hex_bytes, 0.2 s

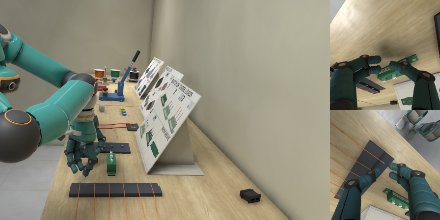R -200 381 855, 0 100 5, -79 -3 62, 16, tips 0 -17 145, 12 16 146, -12 16 146. L -198 404 1009, 26 96 -13, 47 0 88, 15, tips 0 17 130, 12 -15 130, -12 -15 131. Base. Camera 435, 2 22 98, 100 -9 0

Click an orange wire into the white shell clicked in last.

8717FE82D868846814DF5800800800800800800800800800800800800800800800E2B800800800800800800800800800800800800
